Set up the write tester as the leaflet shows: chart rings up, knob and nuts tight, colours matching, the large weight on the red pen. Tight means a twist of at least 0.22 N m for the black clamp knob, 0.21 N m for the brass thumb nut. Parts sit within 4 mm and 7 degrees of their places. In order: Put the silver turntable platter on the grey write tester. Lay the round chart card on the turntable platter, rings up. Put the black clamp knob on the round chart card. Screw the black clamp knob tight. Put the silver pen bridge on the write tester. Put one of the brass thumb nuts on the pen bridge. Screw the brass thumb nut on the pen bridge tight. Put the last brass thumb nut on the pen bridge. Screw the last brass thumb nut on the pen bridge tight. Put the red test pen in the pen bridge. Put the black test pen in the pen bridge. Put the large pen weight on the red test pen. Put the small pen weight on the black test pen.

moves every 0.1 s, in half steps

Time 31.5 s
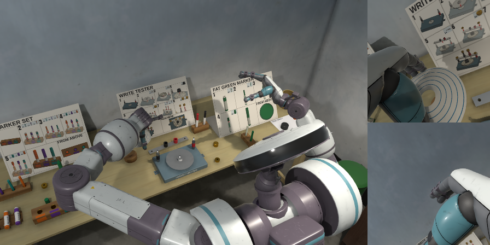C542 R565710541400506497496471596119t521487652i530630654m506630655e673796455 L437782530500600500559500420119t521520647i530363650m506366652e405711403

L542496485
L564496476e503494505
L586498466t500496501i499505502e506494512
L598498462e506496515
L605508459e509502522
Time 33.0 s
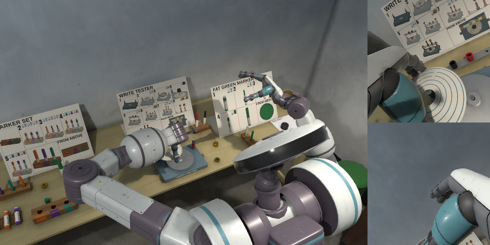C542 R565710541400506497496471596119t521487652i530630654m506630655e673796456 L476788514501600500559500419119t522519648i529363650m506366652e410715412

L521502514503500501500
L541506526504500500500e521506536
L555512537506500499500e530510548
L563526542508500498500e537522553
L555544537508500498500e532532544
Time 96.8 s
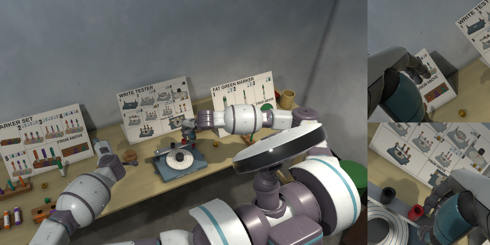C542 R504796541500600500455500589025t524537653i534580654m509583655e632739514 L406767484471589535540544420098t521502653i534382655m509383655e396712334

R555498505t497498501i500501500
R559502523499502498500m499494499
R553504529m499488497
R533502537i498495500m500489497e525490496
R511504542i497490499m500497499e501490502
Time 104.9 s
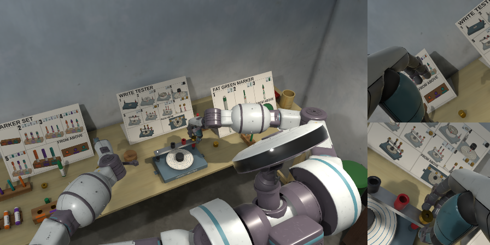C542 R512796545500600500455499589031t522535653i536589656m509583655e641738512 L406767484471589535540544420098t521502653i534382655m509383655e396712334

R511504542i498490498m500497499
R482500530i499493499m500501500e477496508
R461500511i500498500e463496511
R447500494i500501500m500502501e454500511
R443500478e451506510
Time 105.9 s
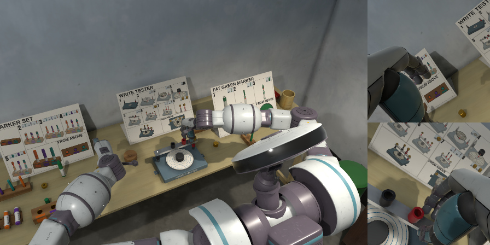C542 R502796542500600500456500590024t525537653i534581654m509582655e631739514 L406767484471589535540544420098t521502653i534382655m509383655e396712334

R556500504e551494489
R559502523m499494498e551494489
R552504529t499499500m499488497e546494489
R533504537m499489497e525494496
R511502542i498490499m500497499
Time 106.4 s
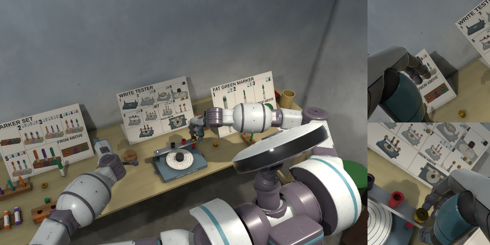C542 R514796547500600500455500590027t522535653i534585655m509580654e642737512 L406767484471589535540544420098t521502653i534382655m509383655e396712335

R482500530i499493499m500501500
R460498514i500499500
R449500493
R443500478
R448500466t509505500i500501500e456504507
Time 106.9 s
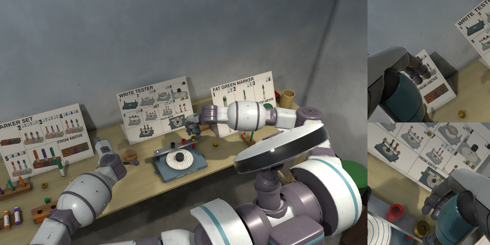C542 R507796550501600500456501590034t509527653i534580654m509581654e634738513 L407767484471589535540544419098t521502653i534382655m509383655e396712335

R457500461t515510500e467502506
R485498463t514514499e494500501
R517504464t503505499e521504496
R545500483t498500500e543498491
R552500504t496497500e547496491
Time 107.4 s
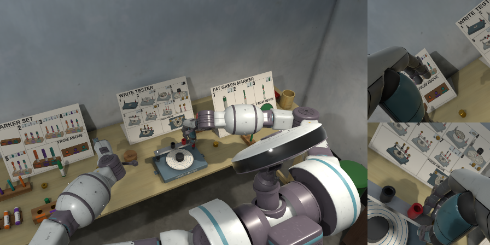C542 R504796541500600500455500589026t524537653i534581654m510586656e633739513 L406767483471589535540544420098t521502653i534382655m509383655e396712334

R535502524e529494494
R510504528m498488497
R497500520m499488497
Rm499492498
Rm500499500
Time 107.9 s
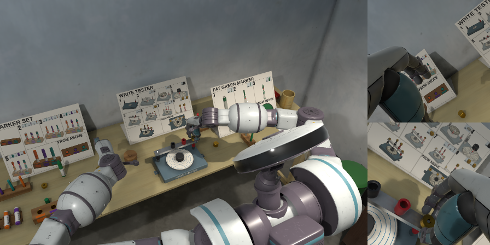C542 R508796546500600500456500590025t522535653i534581654m509578654e637738513 L407767484471589535540544420098t521502653i534382655m509383655e396712335

Rm500502500
Rt500501500i500499500m500501500
Rt500504500i500495500
Rt500508500i500492500m500501500
Rt500504500i500499500
Rt501509498i499498499m500496499
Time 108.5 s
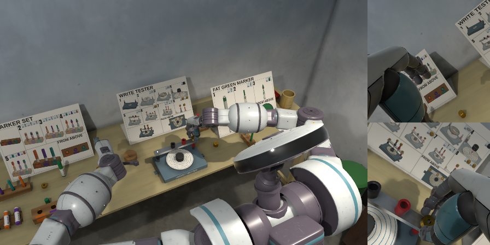C542 R508796546500600500456500590021t521537654i534578655m509581654e636738513 L407767484471589535540544420098t521502653i534382655m509383655e396712335

Rt502519494i498493497m500490497
R498500501500502500500t503526490i498488495m499487495
R498500501500516500500
R498500501500530500500t503526490i498487496m499487495
R498498501500538500500t504526491
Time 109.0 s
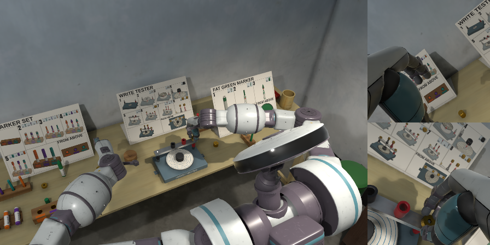C542 R508796545500600500468500595017t519540652i533576653m508579654e634739513 L407767484471589535540544420098t521502653i534382655m509383655e396712334

R498498501500540500500i498489497
R499498503502540499500e461504507
R500498500502540499500
R501498502501532497500
R501498502499520498500t509526491m500486495
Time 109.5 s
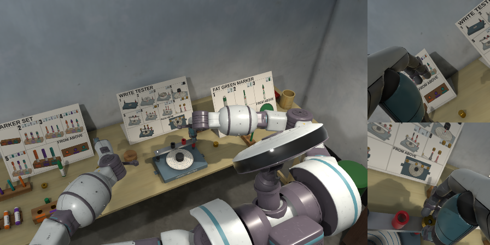C542 R508796546500600500498500600016t518540652i533574653m508579654e625741514 L406767484471589535540544420098t521502653i534382655m509383655e396712334

R503500501499514498500
R503500501500514500500
R503500501502514499500
R503500501502514499500t508526491m499484494
R503500501499514498500
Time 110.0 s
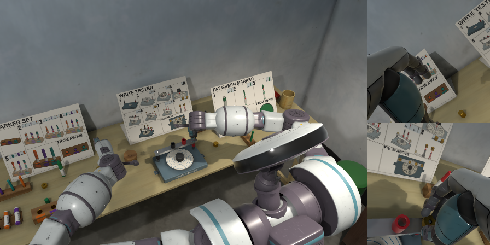C542 R507796546500600500509500600016t519540652i533574653m508580655e622743514 L407767484471589535540544420098t521502653i534382655m509383655e396712334

R504500500499516498500
R504500500500516500500
R500500500500496500500
Rt509525491m500484493
hold
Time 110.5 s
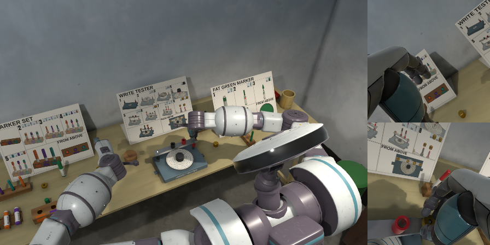C542 R508796546500600500510500599016t520540652i533574653m508579655e621743514 L407767484471589535540544420098t521502653i534382655m509383655e396712335

hold
hold
R502500499500506500500
R502500499500510500500
hold
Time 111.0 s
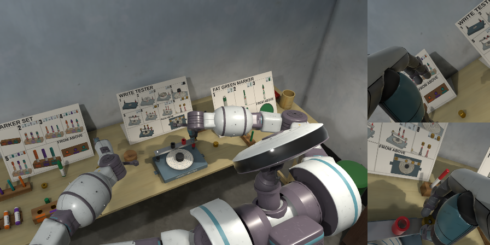C542 R507796546500600500514500599016t521540652i534574653m509580654e620744514 L407767484471589535540544420098t521502653i534382655m509383655e396712334

hold
Rt506519494i499494498m499487495 L491498500t500499500i500502500m500502500
R502498499t502507498i500498499m500496498 L477498499498500501500t500495500i500505500m500505500
R502490499t500499500i500501500m500501500 L453498500t500492500i500509500m500508500
R500476500 L430498500496502502500t500489500i500510500m500510500
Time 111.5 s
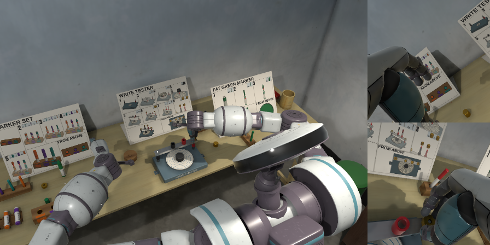C542 R508796546500600500514500599019t521539653i534576654m509582655e619744514 L400767484471590534540543419086t521496653i534389655m509389655e396712333

R501452502t500499500i499500500e501474506 L407498499495502503500t500489500i500511500m500511500
R505432502501500502500t500499500i499501500m500501500e506464508 L395496498496502505500t500489500i500511500m500511500
R525424505507494501500t500494501i500506501m500504500e532460506 L389498499495504503500t500490500i500511500m500511500
R548424509514488502500t500491501i500510501m500507500e562462502 L387502500493504499500t500490500i500511500m500511500
R572438517522482502500t501491501i500510501e596468493 L387504500491504496500t500491500i500511500m500512500
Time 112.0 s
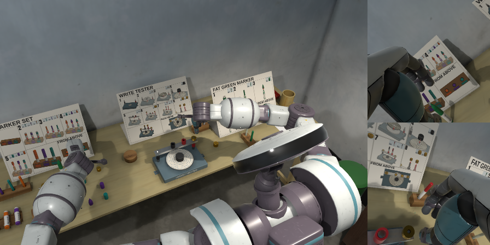C542 R514778547499600507509493599031t521533653i534582655m509586655e626735515 L373767484471591529536539415053t521480653i534406655m509406655e396711331

R588458522524478503500m500503500e619476481 L390506501487504493500t500491500i500505500m501505500
R596470524527476504500i500503500e633480469 L388508502485504490500t500492500i500505500m501505500
R599472525527476504500e636480458 L386514503485502488500t500499500
R601478524525474500500e640480449 L386522501480502483500t501491498i499508499m500508498
R602480526522474500500e636480440 L386524503479504482500t500499500i500502500m500502500
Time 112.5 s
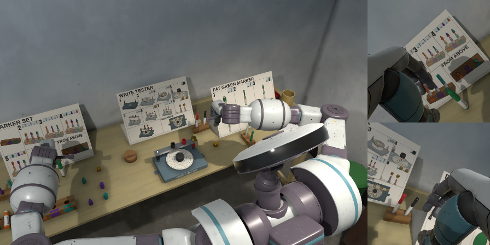C542 R538770554493595529488470595038t522529654i534587655m509588655e658730507 L345771484483597516537521409034t522470653i533415654m509415654e395708341

R605486528520476499500e634476432 L394532504478506480500t500497500i500501500m499502500
R606490530518476495500 L405542504481504481500t499501501i500498501m500498501
R603494529515476494500 L425554503484502483500i500499500
R601496529512478494500 L439564500487502489500
R589496523511480494500 L457570500490502494500m500499500
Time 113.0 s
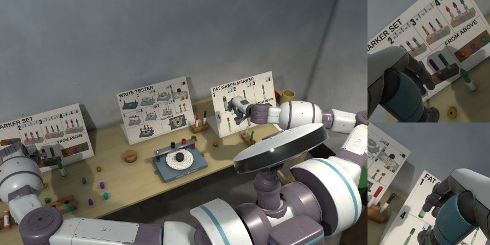C542 R564768562491591541468458585038t522529654i534587655m509588655e688724489 L325784484498600502535503406035t521470653i533414654m509414655e395712363

R574496520509484495500 L470570500494500497500e507528548
R550498514505490497500 L484570499496500497500e504526538
R531500511504494498500 L489562501
R512502505 L496554500
R504500503 L498534501
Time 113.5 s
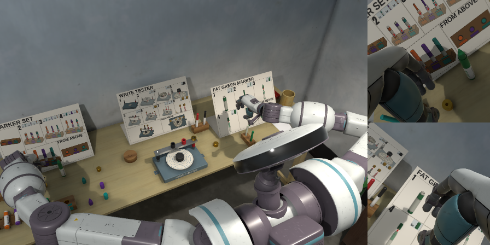C542 R573767565490589544461456581038t522529654i534587655m509588655e698721480 L322799484501600500535500406036t521470653i533414654m509414655e396719372

L500516500
hold
hold
hold
L501508502
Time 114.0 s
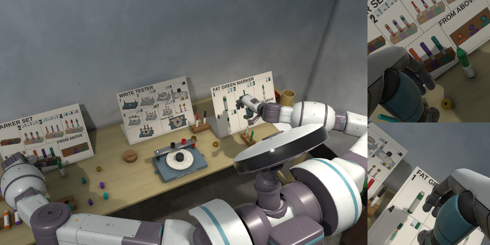C542 R573767565490589544461456581038t522529654i534587655m509588655e698721480 L322800484500600500535500406036t521470653i533414654m509414655e396720373

L500520504
L503538510
L505550513
L504558512
L503556510
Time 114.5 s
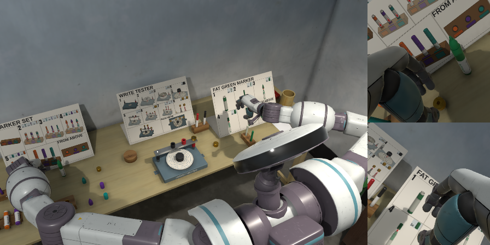C542 R573767565490589544461456581038t522529654i534587655m509588655e698721480 L323811487500600500535500406036t521470653i533414654m509414655e397725377

L500552504e508522523
L501546502
L500534500500500500500
L502526499
L500514500
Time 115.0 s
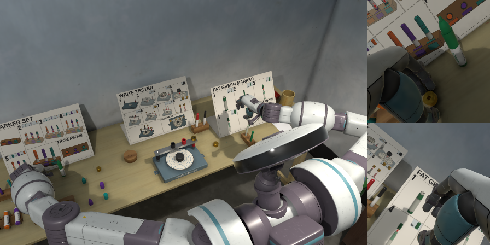C542 R573767565490589544461456581038t522529654i534587655m509588655e698721480 L323821487501600500535500406036t521470653i533414654m509414655e399731381

hold
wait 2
Lt500496500i500503500m500504500
Lt500492500i500506500m500507500
Lt500489500i500509500m500510500
Lt500488500i500511500m500511500
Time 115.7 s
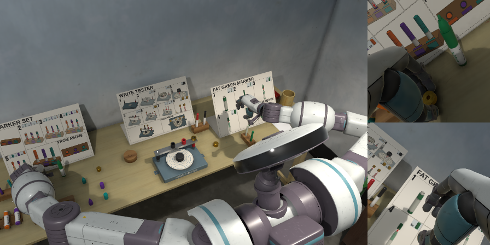C542 R573767565490589544461456581038t522529654i534587655m509588655e698721480 L323821487501600500535500406023t521463654i534419655m509420655e399731381

Lt500499500i500501500m500501500
L500500500t501496498i500500499m500501498
Lt501491496i499501498m499502497
Lt501490497i499503499m499504498
Lt501490498i499505499m500505499
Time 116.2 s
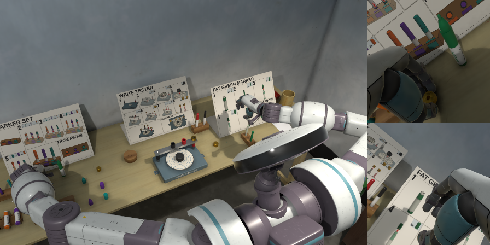C542 R573767565490589544461456581038t522529654i534587655m509588655e698721480 L323821487501600500535500406019t522461653i534420654m509421654e399731381

hold
L500492500i499506499m500506498
L500482500
L500462500
L500438500
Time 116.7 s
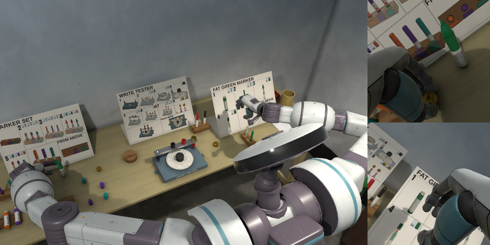C542 R573767565490589544461456581038t522529654i534587655m509588655e698721480 L323818487501600500535500406019t521461653i533421655m509422654e399729380

L503412501
L508394503503500501500e485442467
L524390508504500503500e488436455
L539394509507500505500e486440444
L562408515510500506500e490448433
